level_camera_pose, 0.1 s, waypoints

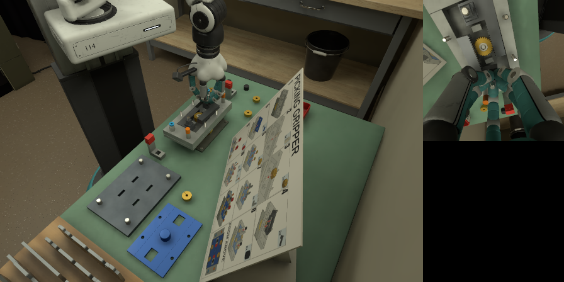R -21 541 683, -3 100 3, 26 -3 96, 6, tips 0 -10 145, 11 -4 147, 6 8 145, -8 10 146, -12 -4 147. Base. Camera 636, -1 73 68, 100 2 0
R495635421497600503526497596006t500500500i500500500m500500500r500500500l500500500 B500500500

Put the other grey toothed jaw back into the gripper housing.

R495636421501600501526498597022t499522483i465508471m478479476r521470469l536513469
